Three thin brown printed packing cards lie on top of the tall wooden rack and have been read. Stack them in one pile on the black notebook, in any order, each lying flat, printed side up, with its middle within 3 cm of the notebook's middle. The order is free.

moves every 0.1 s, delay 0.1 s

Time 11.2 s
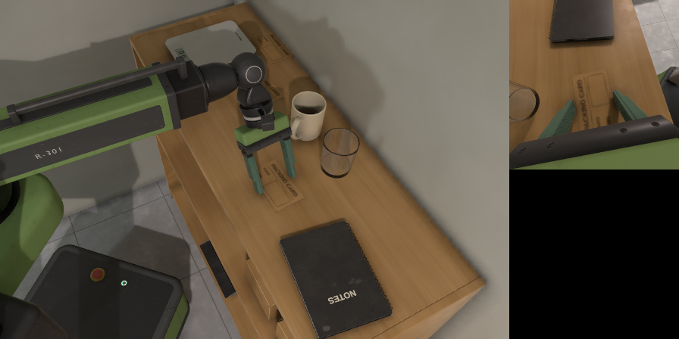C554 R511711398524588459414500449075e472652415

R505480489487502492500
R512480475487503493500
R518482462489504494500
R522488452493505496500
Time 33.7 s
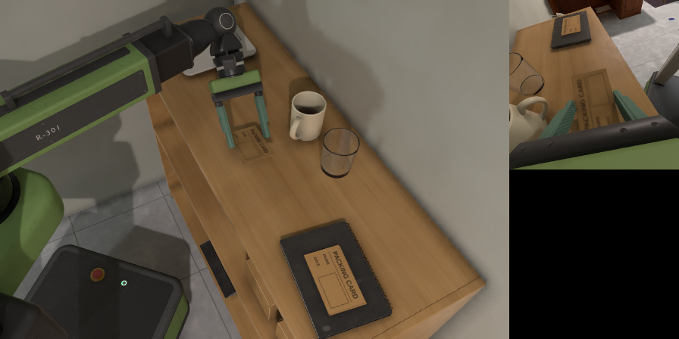C554 R496701417524573436407500465075e460652444

R516499435
R519499437499502500500
R524498438
R527498439
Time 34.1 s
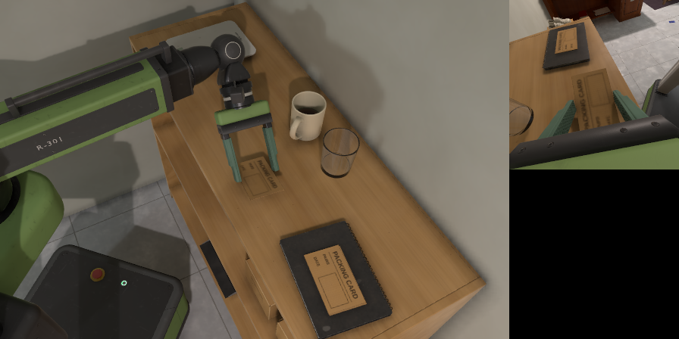C554 R501701394523573436406500466075e464652424

R530499441500501499500
R533499442
R537499444
R539499445499501500500
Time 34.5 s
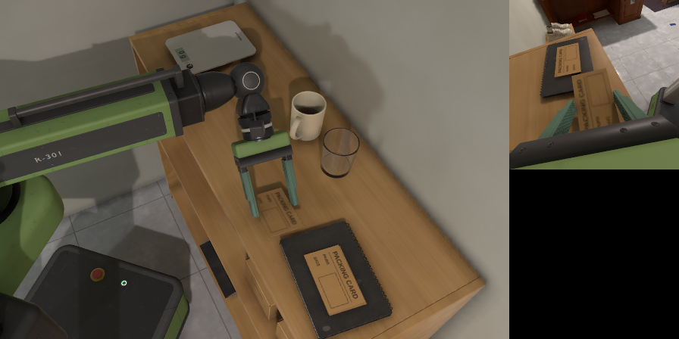C554 R511701372522573436405500467075e473652406

R542499447
R543499450
R543500454500500500500
R539502460502501500500
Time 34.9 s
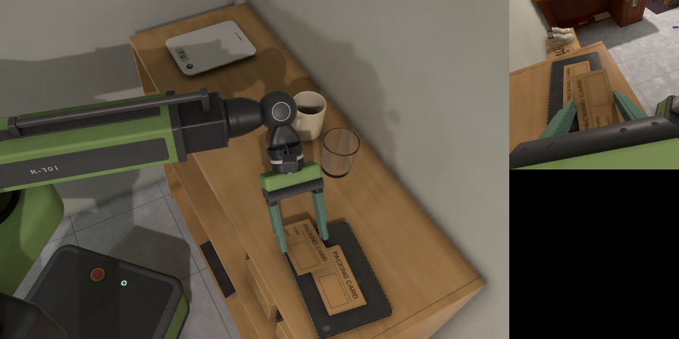C554 R525701353521573435405499469075e486652391

R530507471505501501500
R519512483508500502500
R509513493509499502500
R503510498507500502500
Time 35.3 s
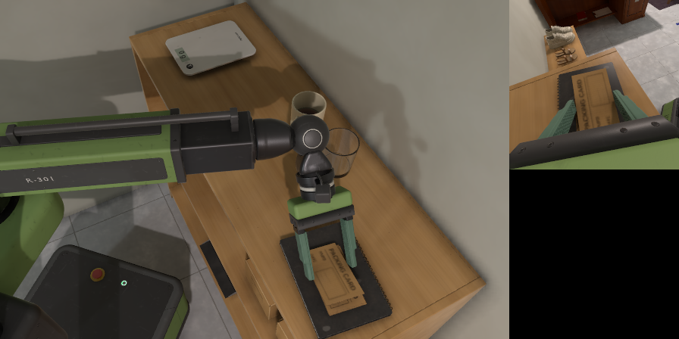C554 R536703341519577439405499469075e498652380

R501506500504500501500
hold
R500501500501500500500
R500500500
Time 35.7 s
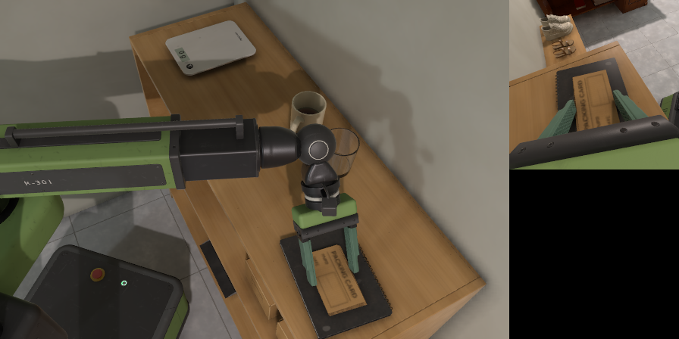C554 R537706340518581444405500469075e499652376

hold
R500500500500500500519
hold
hold
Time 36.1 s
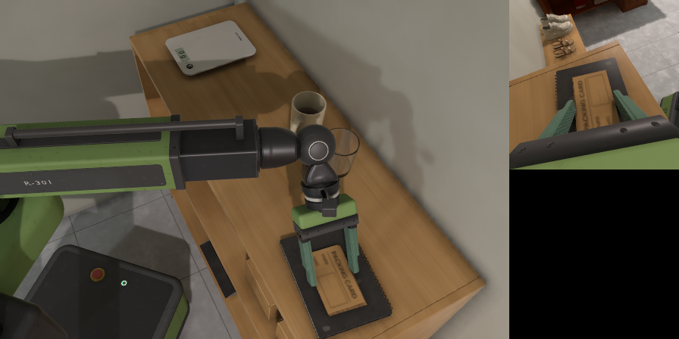C554 R536706340518581444405500469082e499652376

hold
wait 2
R500497500
R500492500e500492500
R500484500e500484500
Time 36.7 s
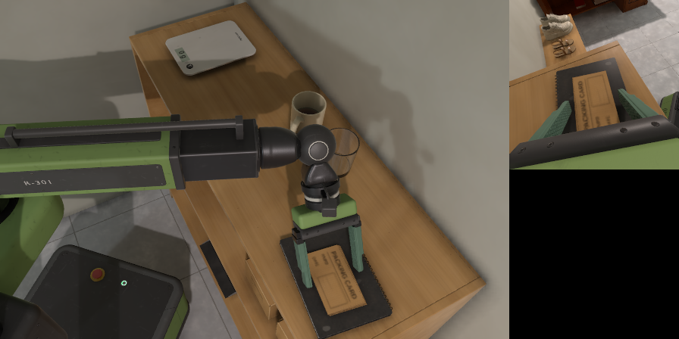C554 R536706340518581444405500469094e499652376

R500475501e500478502
R500468501e499474504
R500466501e499473504
R500467500e499473502
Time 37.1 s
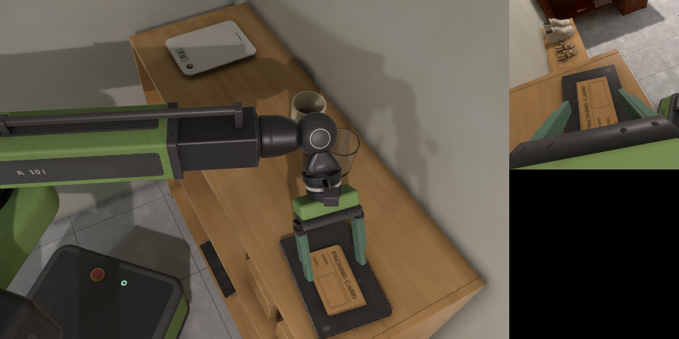C554 R536699341518581444405500469094e499645377

R500468500e500473501
R500470500e500473500
R500470500e500473500
R500474500e501473497
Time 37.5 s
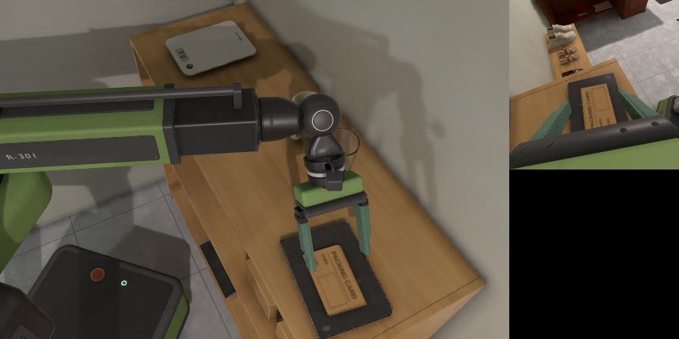C554 R536687341518580443405500469094e499635377

R500481500e502478497
hold
hold
hold
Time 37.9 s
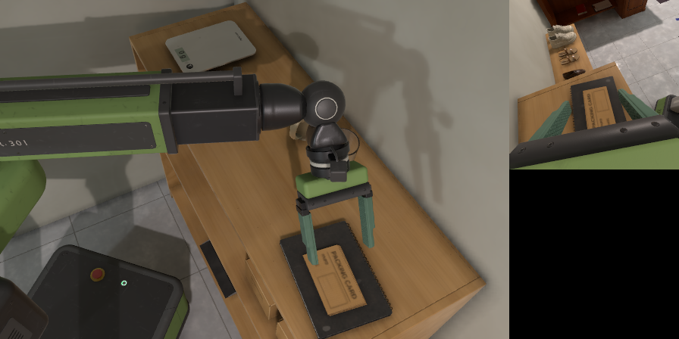C554 R536681340518581444405500469094e499627376

hold
hold
hold
hold
